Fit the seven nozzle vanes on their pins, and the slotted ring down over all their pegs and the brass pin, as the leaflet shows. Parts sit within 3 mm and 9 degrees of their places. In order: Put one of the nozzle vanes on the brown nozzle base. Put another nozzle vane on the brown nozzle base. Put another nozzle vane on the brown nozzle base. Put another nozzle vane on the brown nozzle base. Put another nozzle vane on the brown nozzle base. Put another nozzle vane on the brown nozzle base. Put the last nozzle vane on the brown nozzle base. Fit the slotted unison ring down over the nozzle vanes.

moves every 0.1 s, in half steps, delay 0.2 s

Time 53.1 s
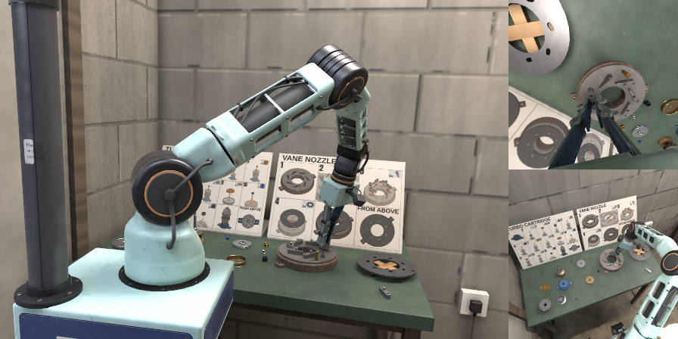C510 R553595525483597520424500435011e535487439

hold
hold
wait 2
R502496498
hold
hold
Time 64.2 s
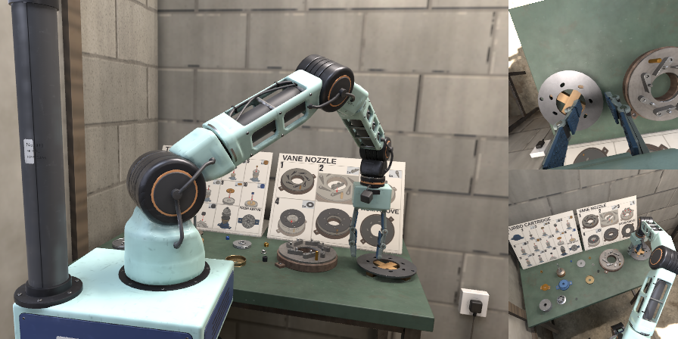C510 R579598512500600500402500517055e531489449

R500506500
R500518500
R498524500500502500500
R498520500
R494512500
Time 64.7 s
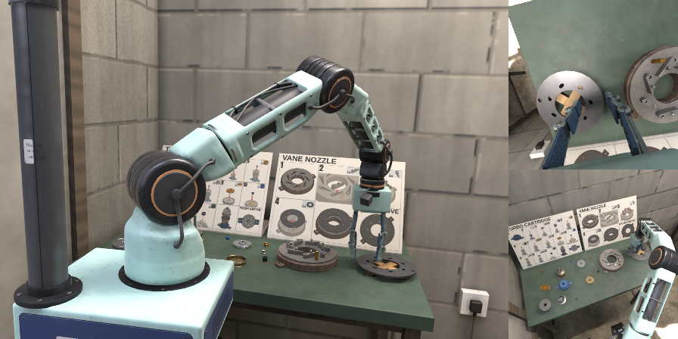C510 R579601512500600500402500517055e531490449

R488506503
R484502503
R482500503
R486500503
R494502502
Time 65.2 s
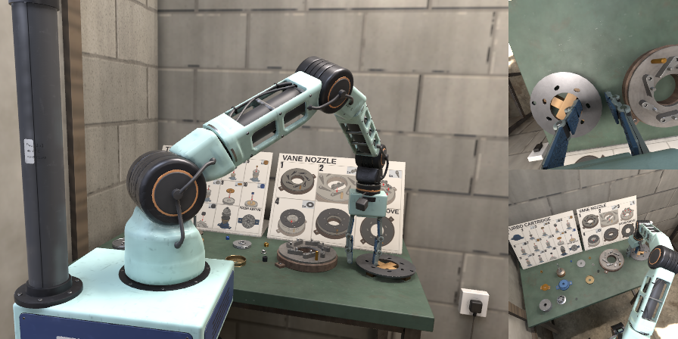C510 R577603512500600500402500518055e531490450

R500506500
R502510500
R502510500
hold
hold
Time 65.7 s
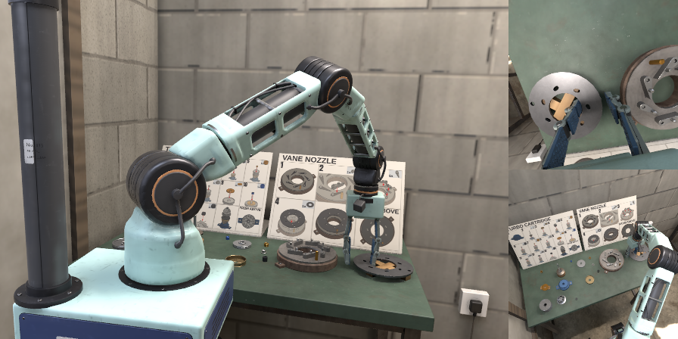C510 R576605513500600500402500518055e531490450

hold
R500500500500500500460
R500500500500500500460
R500500500500500500460
R500500502500500500460
R500500502500500500490
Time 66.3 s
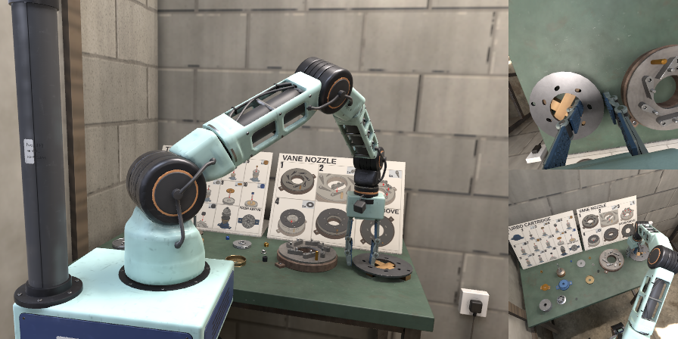C510 R576605513500600500402500518045e531490450

R500500500500500500490
R500492500500500500490
R500476500
R498454502
R496436504500502498500
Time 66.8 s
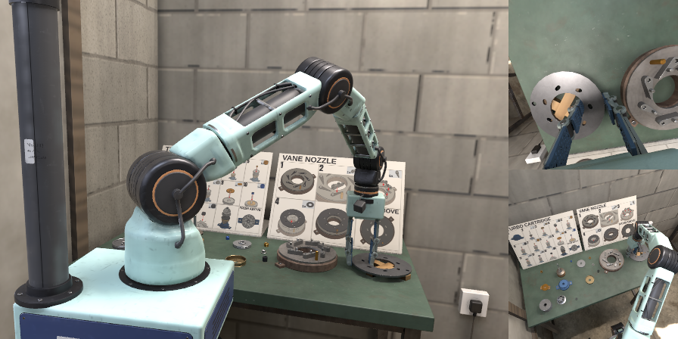C510 R576604513499600500402499518044e531490450

R485438509500508498500
R465452518500520498500
R442472530500532498500
R424488543500542498500
R413494549500548498500
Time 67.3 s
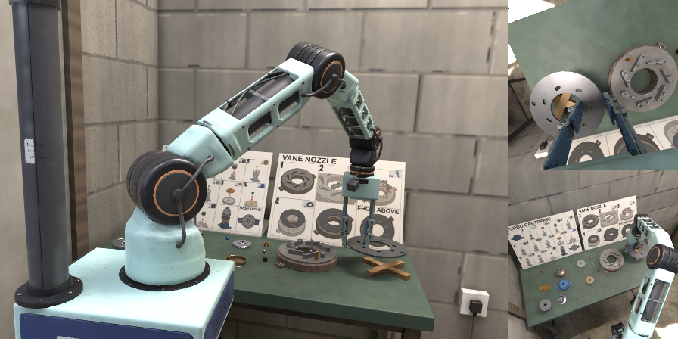C510 R570591516499600500404499529044e526483450

R409496552500550498500
R413496547500548498500e456486533
R418496543500544498500
R434496534500536498500
R455496525500526498500
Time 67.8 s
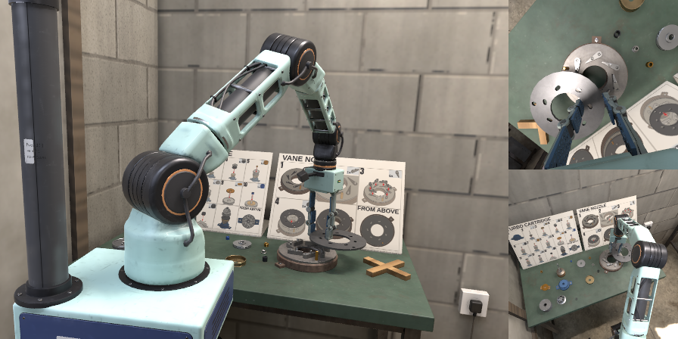C510 R550591528500600500424500565044e514478458

R477496511500514500500
R492496502
hold
R500496500498500498500
hold
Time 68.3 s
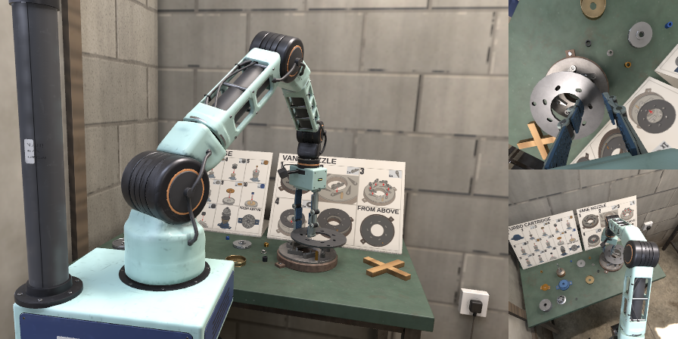C510 R539591533500600501439499579044e508477462

hold
R498496498
R494498498496500498500
R490498501496502498500
R488498501
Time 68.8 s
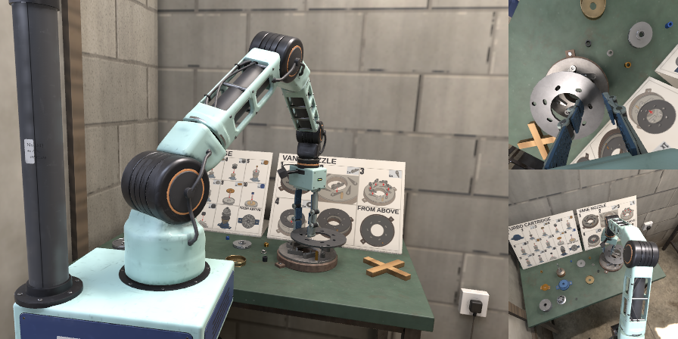C510 R539591533500600500439500579044e508477462

R488498499
R488498499
R488500501
R488500501
R490500499
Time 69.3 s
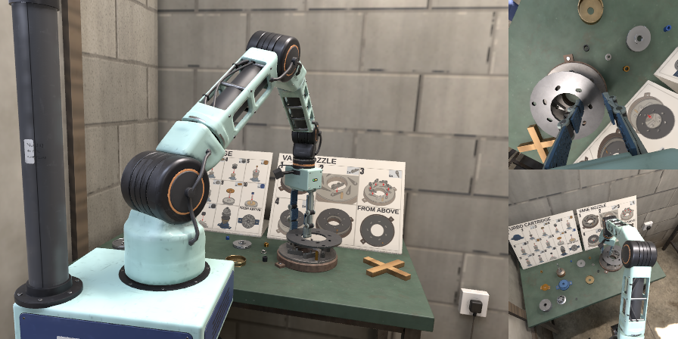C510 R536592534500600499440501580044e507476463

R490500497
R490500499
R490500501
R492502500
R496502498
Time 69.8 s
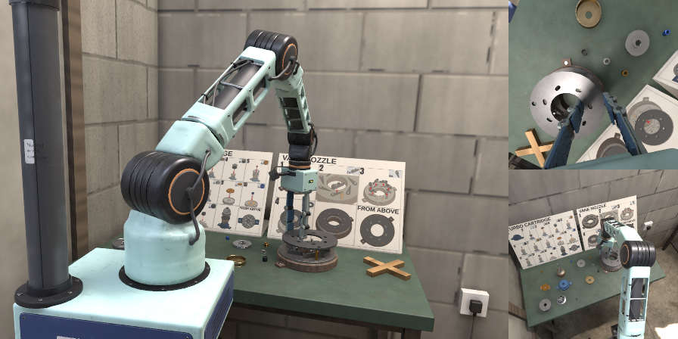C510 R533593534500600499440501580044e506476464

R498502498
R500504500
R500506500
R500506500
R500506498498500498500
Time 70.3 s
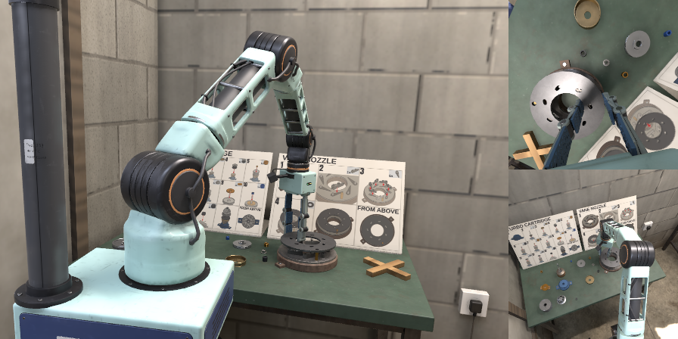C510 R532595534500600499440501580044e506476464

R500508498
R500508498
R500508500
R500506500
hold
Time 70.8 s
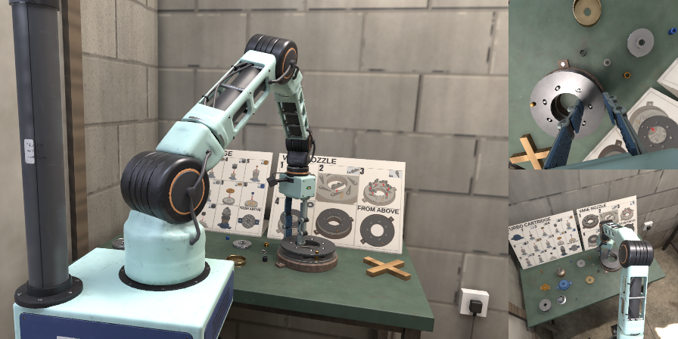C510 R532598534500600499440501580044e506478465

hold
R500496500
hold
hold
hold
R500500500500500500510
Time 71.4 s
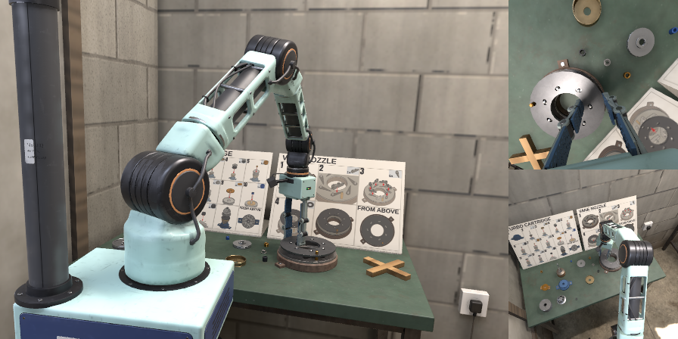C510 R532598534500600499440501580044e506478466

R500500500500500500508
hold
hold
R500498500
R500490498
R500476498
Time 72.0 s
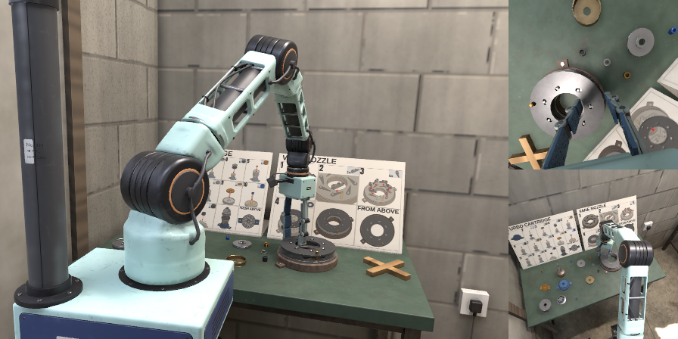C510 R532598534500600499440501580053e506478466

R498454496
R496436492500500500510
R487430477
R478432461498500500525
R471436446
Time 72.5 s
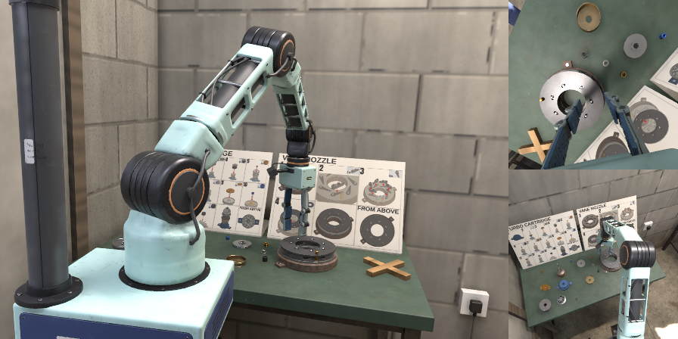C510 R532588533501600499440501580055e504473462

R466444436500502502500
R464456432
R466468436
R473480450
R482488465
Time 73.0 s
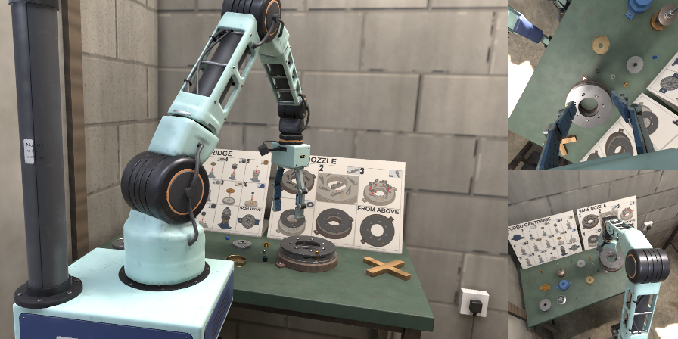C510 R524572518500600500440500580080e494458447

R491496485
hold
hold
R500500500
hold
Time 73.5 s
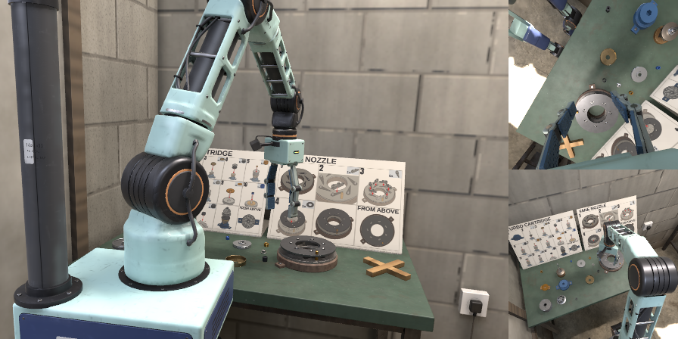C510 R519569511500600499440501580080e490454441

hold
hold
hold
hold
hold
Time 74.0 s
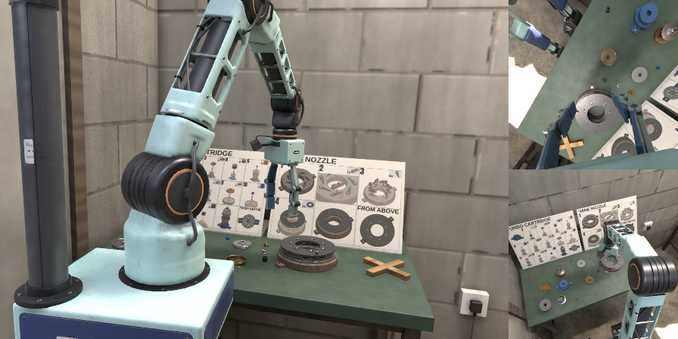C510 R519569511500600499440501580080e490454441

hold
hold
hold
hold
hold
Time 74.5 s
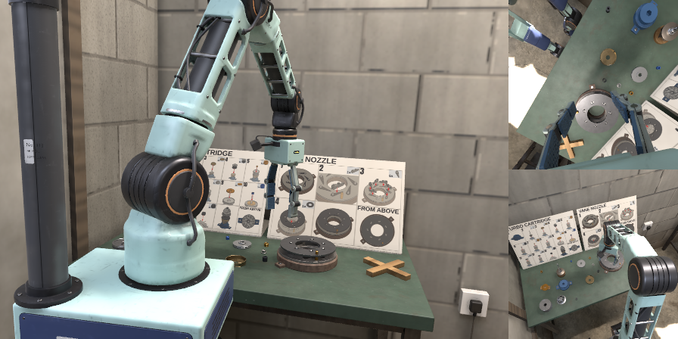C510 R519569511500600499440501580080e490454441

done
